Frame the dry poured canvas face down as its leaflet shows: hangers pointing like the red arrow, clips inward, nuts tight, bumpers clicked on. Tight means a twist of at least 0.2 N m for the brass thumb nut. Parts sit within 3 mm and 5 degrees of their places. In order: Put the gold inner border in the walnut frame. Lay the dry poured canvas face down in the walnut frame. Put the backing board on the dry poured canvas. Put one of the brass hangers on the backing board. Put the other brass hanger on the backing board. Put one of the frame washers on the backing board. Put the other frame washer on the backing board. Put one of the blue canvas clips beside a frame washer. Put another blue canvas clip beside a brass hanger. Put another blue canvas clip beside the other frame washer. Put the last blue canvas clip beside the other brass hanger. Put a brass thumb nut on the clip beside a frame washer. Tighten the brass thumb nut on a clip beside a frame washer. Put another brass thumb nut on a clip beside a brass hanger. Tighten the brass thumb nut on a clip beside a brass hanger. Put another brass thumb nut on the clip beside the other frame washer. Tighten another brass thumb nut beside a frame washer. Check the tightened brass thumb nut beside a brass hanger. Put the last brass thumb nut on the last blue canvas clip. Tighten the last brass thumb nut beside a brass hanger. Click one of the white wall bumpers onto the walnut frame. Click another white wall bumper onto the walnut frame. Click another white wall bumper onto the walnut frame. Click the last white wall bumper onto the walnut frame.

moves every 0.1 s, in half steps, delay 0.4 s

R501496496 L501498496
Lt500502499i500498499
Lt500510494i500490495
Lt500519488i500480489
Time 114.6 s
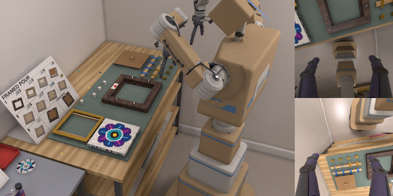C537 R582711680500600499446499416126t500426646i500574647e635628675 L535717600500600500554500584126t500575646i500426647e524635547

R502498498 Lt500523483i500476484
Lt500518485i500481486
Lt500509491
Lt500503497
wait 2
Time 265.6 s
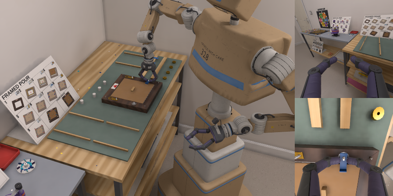C537 R509775656500600500594500466015t500483630i500515631e523665691 L555742493405527483483500598034t500525646i500475646e677717500

R504494499
R504488499t500499500i500502500
R502476500
R502466502500502502500t500498500i500502500
R501464516500518500500
R504468540500538500500
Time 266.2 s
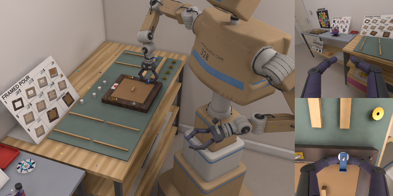C537 R509774656500600500594500466023t500479630i500519631e523665691 L555742493405527483483500598034t500525646i500475646e677717500

R502478571500566500500e560478535
R504488599500590500500e568480535
R505496611500600500500i500500499e565482527
R504498609500598500500e557486521
R504500609500600500500
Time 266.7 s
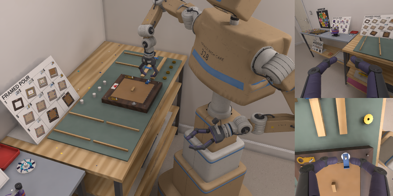C537 R509766664500600500581500441027t500477630i500522631e532660697 L554743493405527483483500598034t500525646i500475646e677718500

R503504605500598502500
R504512587502582502500
R503518563502562500500
R503520534502540500500
R500518512502522500500
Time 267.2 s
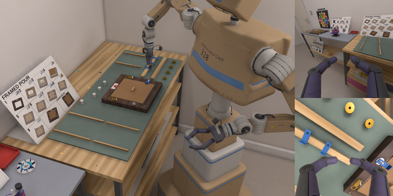C537 R510767694500600499501499400028t500477630i500521630e546657702 L555742493405527483483500598034t500525646i500475646e677718500

R500512502500510502500
R502504500
R502500498
hold
hold
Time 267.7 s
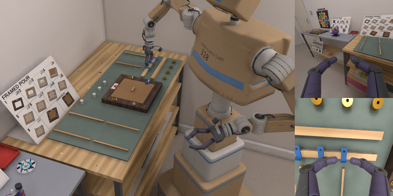C537 R510772703501600500467500406028t500477630i500521630e545658701 L555742493405527483483500598034t500525646i500475646e677718499

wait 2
R502504498
R504514497
R501524496
R501530496
R502522498
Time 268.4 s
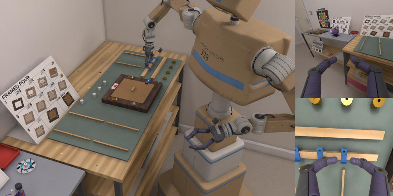C537 R510773703500600500466500406028t500477630i500521630e544659701 L555742493405527483483500598034t500525646i500475646e677718500

R502512498t500505500i500495500e478500492
hold
hold
Rt500503500i500495500
Ri500495500
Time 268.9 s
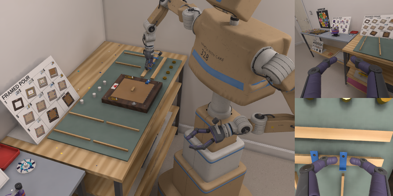C537 R510779702500600500466500406028t500477630i500521630e539661700 L555742493405527483483500598034t500525646i500475646e677718500

Rt500503500
Rt500503500i500496500
Rt500499500i500500501
Rt500502499i500495498
hold
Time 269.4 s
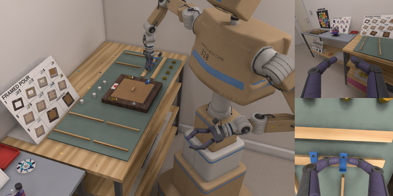C537 R510780702500600500466500406014t500483630i500514630e538661699 L555742493405527483483500598034t500525646i500475646e677717500

R502494498502498500500t500503499i500495498
R501470496500486500500
R493444487500470498500t500504498i500494497e524472509 Le502500500
R473436457500440498500t500505498i500493497
R451444422500412500500
R435466403500400500500t500506497i500491496
R429486394502396500500
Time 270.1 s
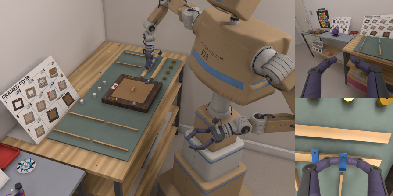C537 R510775701500600500477500403012t500484630i500512630e541658700 L555742493405527483483500598034t500525646i500475646e677717500

R429496392502396500500t500507496i500489494
R432498396500400498500
R443500414500418498500t500509496i500487493
R460502435500438500500
R475504458500458502500t500510495i500486492
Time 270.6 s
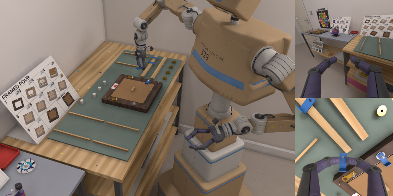C537 R495767680500600500553500415012t500484630i500512631e533658697 L555742493405527483482500598034t500525646i500475646e677717500

R485506475500474502500
R493504485500486502500t500511493i500484490
R499502494500494500500
R502500498i500483489
Rt500512492i500482489
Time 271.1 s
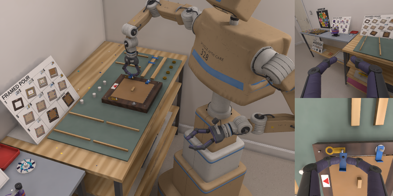C537 R483769662500600500592500461011t500484631i500512631e518666687 L554742493405527483483500598034t500525646i500475646e677717500

R502496500500500502500
Rt500513491i500481487
hold
Rt500514490i500479486
R505498503
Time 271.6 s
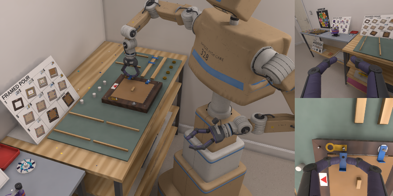C537 R482770661500600500594500466011t500484631i500512631e516667685 L555742493405527483483500598034t500525646i500475646e677717500

R506500507
R508500511
R506500511
R506500509
R506500509
R506500509
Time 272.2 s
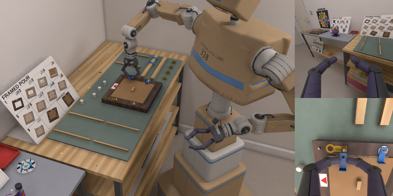C537 R482770662500600501594500466011t500484631i500512631e517666686 L555742493405527483483500598034t500525646i500475646e677717500

R506500507
R504500501
R502500500
R502500498
R502500498
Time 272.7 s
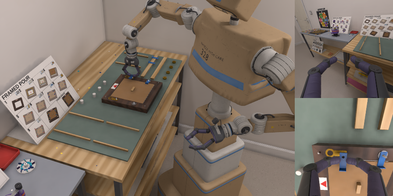C537 R483771665500600501594500466011t500484631i500512631e518666687 L555742493405527483483500598034t500525646i500475646e677717500

R502502500
R504504501
R504506499
R502508500
R502508500
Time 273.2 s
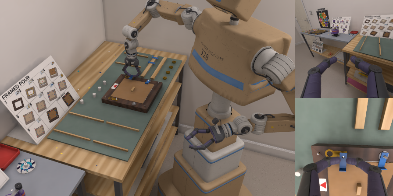C537 R483772664500600501594500466011t500484631i500513631e518667687 L555742493405527483483500598034t500525646i500475646e677717500

R502504500
hold
hold
Rt500509495i500487493
Rt500502499i500497499
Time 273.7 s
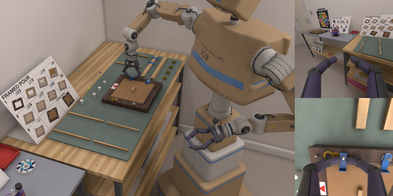C537 R483775665500600500594500466011t500484631i500513631e517668686 L555742493405527483483500598034t500525646i500475646e677717500

Rt500498500i500502500
Rt500496500i500504500
Rt500494500i500508500
Rt500497500i500506500
Rt500499499
Ri500501499
